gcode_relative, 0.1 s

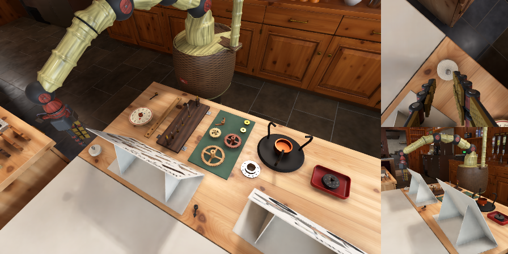R 842 -7 125, -1 0 -100, -57 -82 1, 32. Base. Camera 838 736 810, -41 -47 -78, -68 73 -8

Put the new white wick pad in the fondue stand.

G91 G1 X-0.2 Y-0.2 Z-4.4
